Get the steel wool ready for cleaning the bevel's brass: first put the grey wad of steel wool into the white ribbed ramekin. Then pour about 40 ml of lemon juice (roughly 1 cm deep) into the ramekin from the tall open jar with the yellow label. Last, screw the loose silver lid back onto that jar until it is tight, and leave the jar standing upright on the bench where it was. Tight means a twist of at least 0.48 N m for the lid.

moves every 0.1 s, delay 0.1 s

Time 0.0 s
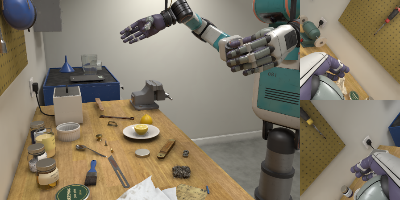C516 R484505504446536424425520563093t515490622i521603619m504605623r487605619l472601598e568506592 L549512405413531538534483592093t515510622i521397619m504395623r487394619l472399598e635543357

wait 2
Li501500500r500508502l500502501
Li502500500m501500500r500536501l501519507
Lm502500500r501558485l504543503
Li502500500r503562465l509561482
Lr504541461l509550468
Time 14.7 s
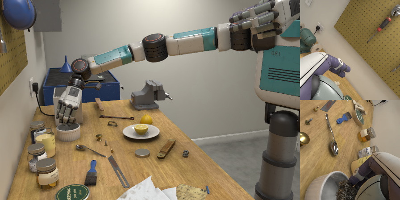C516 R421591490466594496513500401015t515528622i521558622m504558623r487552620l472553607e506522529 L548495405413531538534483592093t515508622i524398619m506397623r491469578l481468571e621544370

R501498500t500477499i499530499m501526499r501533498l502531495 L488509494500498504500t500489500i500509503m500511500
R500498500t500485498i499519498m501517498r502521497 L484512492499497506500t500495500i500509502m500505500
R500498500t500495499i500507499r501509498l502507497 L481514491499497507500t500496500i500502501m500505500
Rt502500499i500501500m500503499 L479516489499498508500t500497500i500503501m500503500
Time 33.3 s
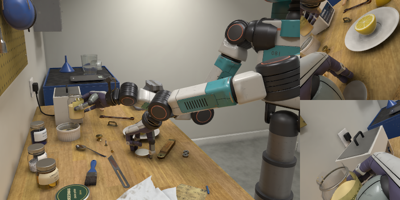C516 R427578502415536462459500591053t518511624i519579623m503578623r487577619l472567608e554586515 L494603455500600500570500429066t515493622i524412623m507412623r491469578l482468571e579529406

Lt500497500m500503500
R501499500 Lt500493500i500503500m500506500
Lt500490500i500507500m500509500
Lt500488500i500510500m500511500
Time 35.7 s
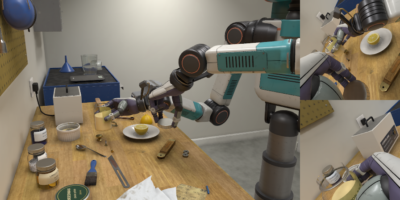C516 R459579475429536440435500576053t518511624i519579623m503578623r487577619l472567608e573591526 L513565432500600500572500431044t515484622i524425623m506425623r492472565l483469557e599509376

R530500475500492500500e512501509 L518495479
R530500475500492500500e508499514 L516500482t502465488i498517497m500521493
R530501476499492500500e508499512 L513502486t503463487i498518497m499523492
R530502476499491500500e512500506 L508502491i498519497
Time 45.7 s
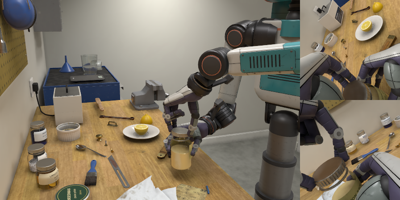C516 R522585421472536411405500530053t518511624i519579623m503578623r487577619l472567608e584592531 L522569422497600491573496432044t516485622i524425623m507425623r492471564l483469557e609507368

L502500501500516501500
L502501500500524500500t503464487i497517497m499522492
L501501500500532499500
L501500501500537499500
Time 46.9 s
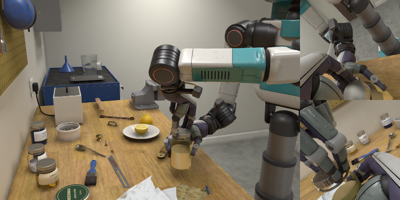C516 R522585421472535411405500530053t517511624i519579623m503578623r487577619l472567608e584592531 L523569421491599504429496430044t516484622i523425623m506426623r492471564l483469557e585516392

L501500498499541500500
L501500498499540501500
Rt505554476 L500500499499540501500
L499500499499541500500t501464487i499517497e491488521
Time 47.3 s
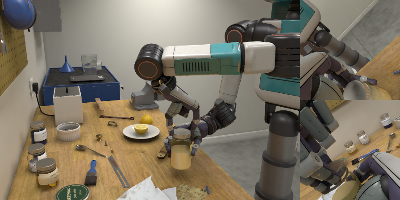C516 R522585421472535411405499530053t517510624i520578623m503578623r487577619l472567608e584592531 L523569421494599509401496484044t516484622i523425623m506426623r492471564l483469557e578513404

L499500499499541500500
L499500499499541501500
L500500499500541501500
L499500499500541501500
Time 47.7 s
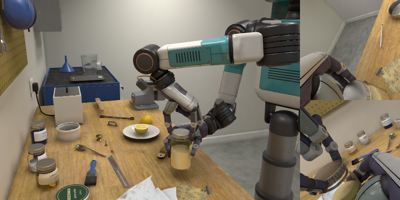C516 R522585421472536411405499530053t517510624i520578623m503578623r487577619l472567608e584592531 L523569420501600509411496546044t516484622i524425623m507426623r492471564l483469557e576508408

L499500500500540501500e505499488
L498500500501540501500
L499500500501541501500e507498483
L499500501500541501500e509500481
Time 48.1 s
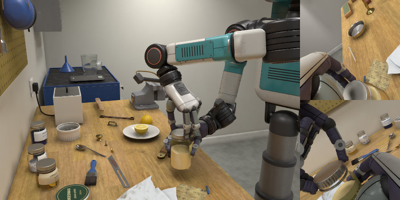C516 R522585421472536411405499530053t518511624i520579623m503578623r487577619l472567608e584592531 L522570420506600507455496589044t516484622i524425623m507425623r492471564l483469557e578506402

L499500502500540501500e511505479
L499500501500540500500t501465488i498516497
L500500501501540500500e514505477
L500500501501537500500
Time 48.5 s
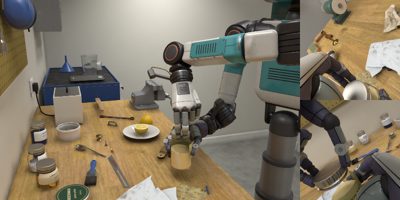C516 R522585421472536411405500530053t519511624i519579623m503578623r487577619l472567608e584592531 L522570420509600502516496599044t515484622i524425623m507425623r492471564l483469557e584507393

L500501501500532500500
L500500501500529500500
L500500501501527500500
L500500501501525500500
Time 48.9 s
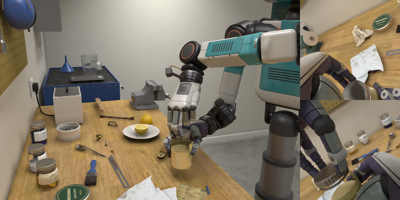C516 R522585421472535411405500530053t519511624i519579623m503578623r487577619l472566608e584592531 L521570421510599498555496584044t515484622i524425623m507425623r492471564l483469557e588506387

L500500501500523501500
Rl501500500 L500500501500521501500e512502487
L501500501500519500500
L501500500500518500500
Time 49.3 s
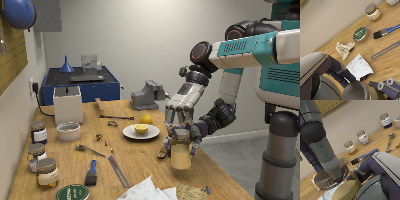C516 R522585421472535411405500530053t519511624i519579623m503578623r487577619l472567608e584593531 L521570421509599495580496560044t515484622i524425623m507425623r492471564l483469557e594504380

L500500500500518501500
L500500501500518501500
L500500501500517501500t497464487i498517497
L500500501500513501500t494463487i498518497
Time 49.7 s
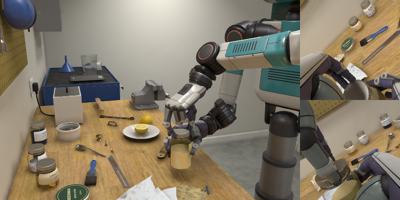C516 R522585421471535411405500531052t520511624i519579623m503578623r487576619l473567608e584593530 L521570421507600493593496537043t522485622i524425623m506428623r492471564l483469557e598504376

L500500501500509500500t492462486
Rt500554476 L500500501500508500500t490461485i499519496m500520492
L501500500500508501500t489462485
L501500500500507501500t487462486
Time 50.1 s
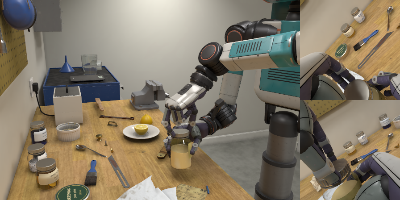C516 R522585421470535411405500532052t521511624i519579623m503577623r487575619l473566608e585593530 L521570421506600492597496524043t525484622i523424623m505428623r492471564l483469557e601504374

R501499500500500500500 L500499501500498500500
R500499501t498554476r500495500 Lt485462485
hold
Lt486462485
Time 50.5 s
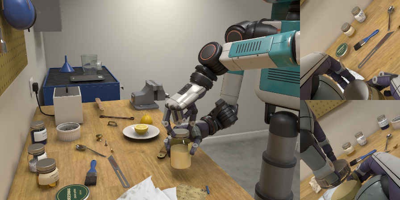C516 R521585422469535412406500533052t521511624i519579623m503577623r487575619l473566608e586593529 L521570421507599493596495527043t522484622i523424623m505427623r492471564l483469557e600504374

R501499500500497500500t498554476r501494499
Lt494478494i500511498m501512496
Lt499498500i500501500m500501500r500500499
Lt500501500i500499500m500499500r500500499
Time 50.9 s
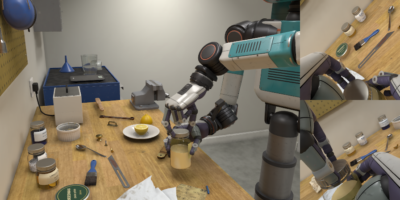C516 R521585421469535412405500533052t520511624i519579623m503577623r487575620l473566608e586593529 L521570421507599492596496527044t524484622i523423623m505427623r492471564l483469557e600504374

Lr499500500
Rt498554476 Lt497500500i500499500m500499500r499500500
L500500500500501500500t497500500i500499500m500499500r500499500
Lt497504500i500495500m500495500r501500500
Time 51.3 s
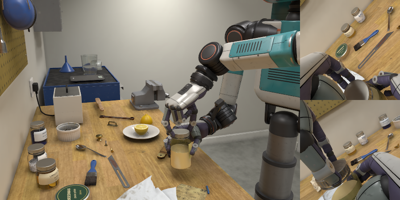C516 R522585421471535411405500531053t518511624i519579623m503578624r487576620l473567608e585593530 L521570421506599492596496526048t524486622i523422623m504425623r492471565l483469557e601504374

Lt493506499i500492500m501490499r500499504l500500506
Lt491508499i500490500m502488499r499499506l500500505
Rr501493499l500498500 Lt492505500i500494500m502492500l500499509
Lt497501500i500498500l500499506
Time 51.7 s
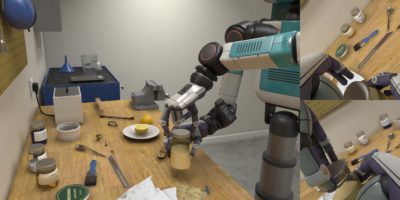C516 R522585421471535411405500531053t516511624i519579623m503578624r487577620l473567608e585593530 L521570421506599492597496526064t517493621i523413623m505415622r492470569l482469561e601504374

Lt499498500i500502500r500499503
Rt502554476l500499500 Lr500499503
Lt500498500r500499503l500499502
L501498501r499499503l500499502
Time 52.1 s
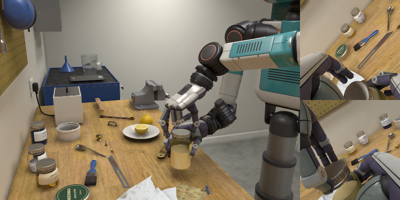C516 R522585421471535411405500531053t516511624i519579623m503578624r487577620l472567608e585593530 L521570421506599492597496526064t515492622i523414623m506413623r492469574l482469566e601504374

L501496501l500499502
R500499501500501500500 L502490500r500500502l500499502
L504482498500500501500
R497499502500501500500 L511477493500500503500l500500502
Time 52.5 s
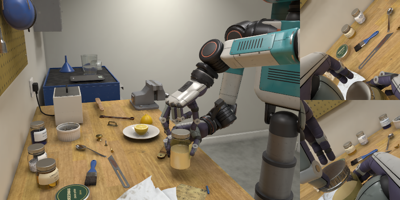C516 R521585422470535411405500532053t516511624i519579623m503578624r487577620l472567608e585593530 L522567421506600492597496526062t515491622i523414623m506413623r491468577l482468568e601503374

R489498505500502500500 L522478486499500505500r500500501l501500502
R479497508500504500500 L532481479499500507500
R469497513500506500500e486499500 L540483475499500509500
R462497516500507500500e482498501 L544486472499500510500l500500501
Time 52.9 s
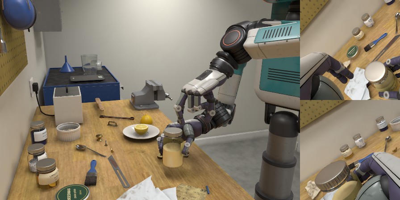C516 R514584424466535413407500536053t516511624i519579623m503578624r487577620l472567608e583593530 L532558414497600491597505526062t515491622i523414623m506413623r492468578l482468570e612498366

R459496518500508500500e481498499 L545487472499501510500
R458496518500509500500t503554476e482498497 L543487473499501509500
R457496518500509500500e482497496 L539489476499500508500
R457496518500508500500e482497495 L530492482499500507500
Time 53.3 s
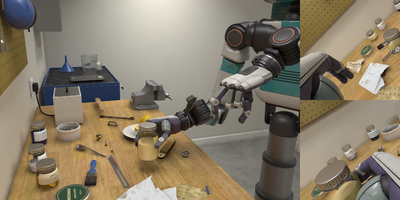C516 R495583432456535417412500547053t516511624i519579623m503578624r487577620l472567608e575592530 L551552401481598490595520525062t515491622i523414623m506413623r491468579l482468571e640498356

R457496518500508500500e481497495 L518495489499500504500
R457496518500509500500e481497494 L508497495
R457496518500509500500e481496493 L502499498500500500500
R457496518500509500500e480495492
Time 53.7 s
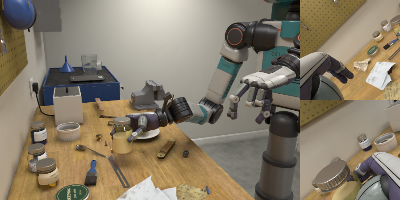C516 R476582440446535424418500558053t517511624i519579623m503578624r487577620l472567608e567590528 L558550397476596489593526524062t515491622i523414623m506413623r491468579l482468571e655500354

R458496518500509500500e480494491
R458496518500508500500e480494491
R457496518501508500500e479493490
R457496518501509500500e478492488
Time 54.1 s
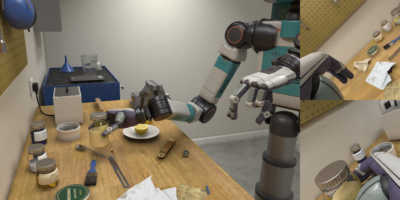C516 R453581450436535432428500569053t517511624i519579623m503578624r487577620l472567608e555587523 L558550397476597489593526524062t515491622i523414623m506413623r491468579l482468571e655500354

R458495517500509500500t504554476r500493499e478491488
R458496517500508500500e478490487
R458496517500508500500e478489486
R461499514500507500500e478488485
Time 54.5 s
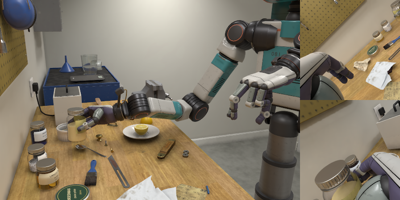C516 R436580457428536440436500577053t517511624i519579623m503578624r487577620l472567608e548584519 L558550397476597489593526524062t515491622i523414623m506413623r491468579l482468571e655500354

R465504507500506500500e480488483
R470509500500504500500
R475515492500502500500
R480518488
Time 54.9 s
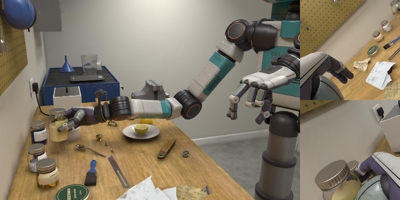C516 R420583459424535446442500581053t518511624i519579623m503578624r487577620l472567608e539579512 L557550397476597489593526524062t515491622i523414623m506413623r491468579l482468571e655500354

R484519487
R488518489
R492516492
R495512495
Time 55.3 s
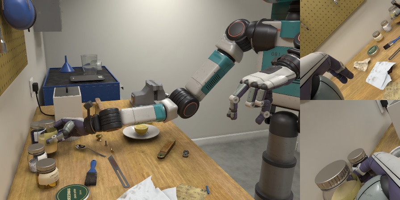C516 R413591454424535446442500582053t518511624i519579623m503578624r487577620l472567608e534574502 L557550397476597489593526524062t515491622i523414623m506413623r491468579l482468571e655500354

R498508497
R500505499
R501503500
R501503500
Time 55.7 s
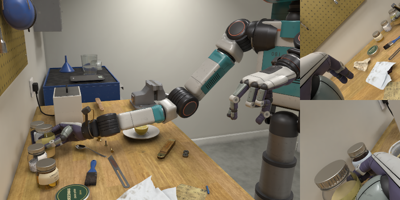C516 R412594453424535446442500581053t518511624i519579623m503578624r487577620l473567608e533573499 L558550397476597489593526524062t515491622i523414623m506413623r491468579l482468571e655500354

hold
R501503500
hold
hold
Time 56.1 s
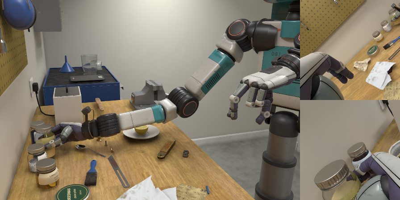C516 R412594453424535446442499581053t518511624i520579623m503578624r487577620l473567608e533573499 L558550397476597489593526524062t515491622i523414623m506413623r491468579l482468571e655500354

R500499500500500500500
hold
hold
hold
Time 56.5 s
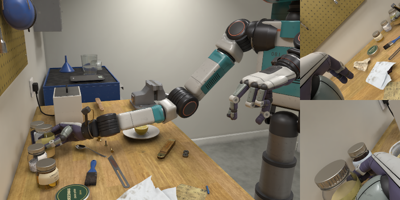C516 R412594453424535446442499581053t518511624i519579623m503578624r487577620l473567608e533573499 L558550397476597489593526524062t515491622i523414623m506413623r491468579l482468571e655500354

hold
hold
hold
hold
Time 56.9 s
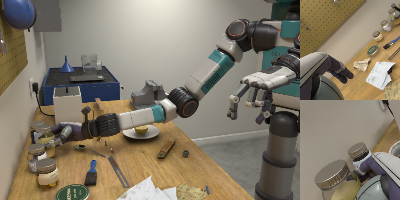C516 R412594453424535446442499581053t518511624i519579623m503578624r487577620l473567608e533573499 L558550397476597489593526524062t515491622i523414623m506413623r491468579l482468571e655500354

hold
Rt500533492i501480498m501488498r500496499
Rt500503500i500498500m500499500r500499500
Rt500499500i500501500m500501500r500501500l500501500
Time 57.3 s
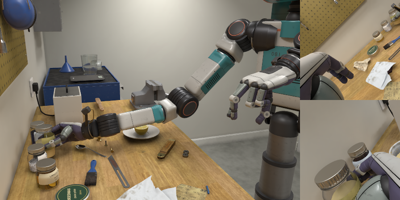C516 R412594453424535446442499581053t518510624i520579623m503578624r487577619l473567608e533573499 L558550397476597489593526524062t515491622i523414623m506413623r491468579l482468571e655500354

hold
Rt500501500i500501500m500501500r500502500l500502500
Rt500501500i500501500m500501500l500502500
Rt501497499i500504500m500505500r500505500l500505500
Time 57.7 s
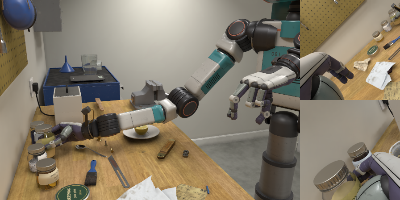C516 R412594453424535446442499581058t518507624i520581623m503580624r487578620l473568608e533573499 L558550397476597489593526524062t515491622i523414623m506413623r491468579l482468571e655500354

Rt499498498i500510499m500507499r500507500l500510499
Rt498496498i501513498m501509499r501510500l500515498
Rt497496499i501514497m501509499r501511500l499517496
Rt498496500i501511498m501508500r501510500l500513497
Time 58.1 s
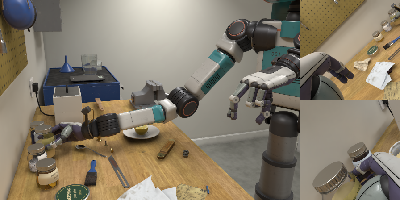C516 R412594453424535446442499581071t517504622i520592622m504588623r487587620l473580607e533573499 L558550397476597489593526524062t515491622i523414623m506413623r491468579l482468571e655500354

Rt499498500m500504500r500505500l500509497
Rt499500500i501502500m500501500r500501500l500505498
Rt500501500
Ri500498501
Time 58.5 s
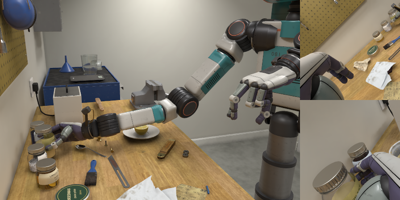C516 R412594453424535446442499581080t515502622i521600620m504593623r488593620l473592603e533573499 L558550397476597489593526524062t515491622i523414623m506413623r491468579l482468571e655500354

Ri500498501
Ri500497501
Ri500497501
Ri500497501
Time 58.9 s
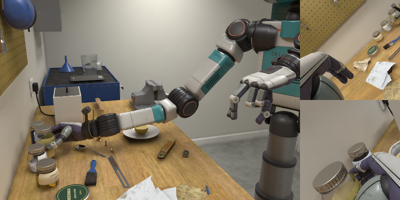C516 R412594453424535446442499581077t515502622i521597621m504593623r488593620l472592603e533573499 L558550397476597489593526524062t515491622i523414623m506413623r491468579l482468571e655500354

hold
Ri500498501
R502500501i500497501
R506496503500500499500
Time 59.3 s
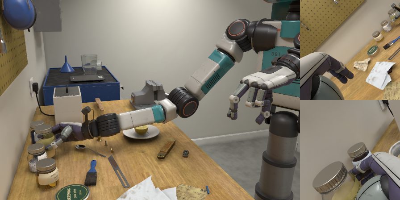C516 R412594453424535446442499581076t515502622i521594622m504593623r488593620l472592603e533573499 L558550397476597489593526524062t515491622i523414623m506413623r491468579l482468571e655500354

R509488506
R512480509
R515477510
R516475512
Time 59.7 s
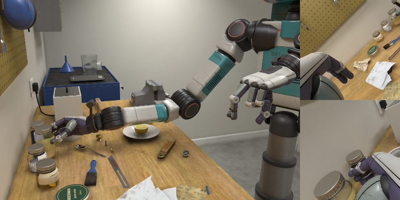C516 R417587457424536446442500581075t515503622i521592622m504593623r488593620l472592603e537577505 L558550397476597489593526524062t515491622i523414623m506413623r491468579l482468571e655500354

R518472513
R522470515e509507524
R527468518e510507527
R528467520e510506525
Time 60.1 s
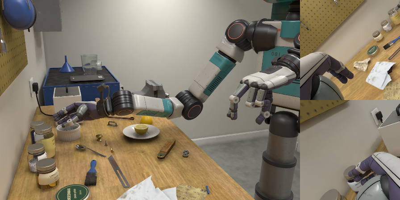C516 R427574463424536446442500581075t515503622i521592622m504593623r488593620l472592603e541580515 L558550397476597489593526524062t515491622i523414623m506413623r491468579l482468571e655500354

R526469518e509504522
R520475515e506502517
R512485509e504501510
R506493504
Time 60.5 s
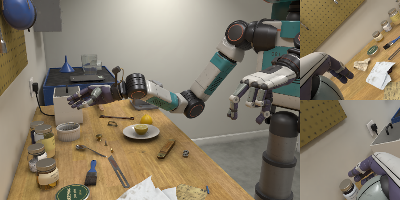C516 R436564469424536446442500581075t515503622i521592622m504593623r488593620l472592603e544581522 L558550397476597489593526524062t515491622i523414623m506413623r491468579l482468571e655500354

R502497502
hold
hold
hold
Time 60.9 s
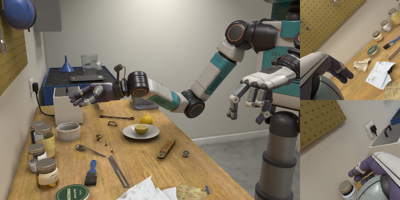C516 R437563470424536446442500581075t515503622i521592622m504593623r488593620l472592603e545582523 L558550397476597489593526524062t515491622i523414623m506413623r491468579l482468571e655500354

hold
hold
hold
hold
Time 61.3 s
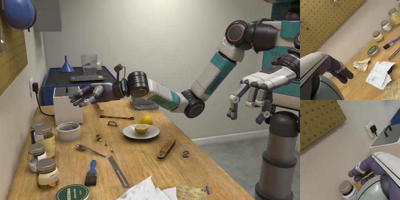C516 R437563470424536446442500581075t515503622i521592622m504593623r488593620l472592603e545582523 L558550397476597489593526524062t515491622i523414623m506413623r491468579l482468571e655500354

hold
hold
hold
hold
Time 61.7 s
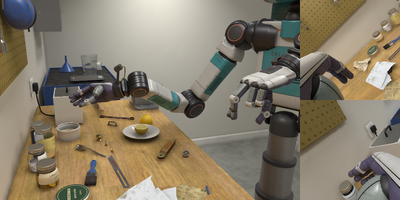C516 R437563470424536446442500581075t515503622i521592622m504593623r488593620l472592603e545582523 L558550397476597489593526524062t515491622i523414623m506413623r491468579l482468571e655500354

hold
hold
hold
hold
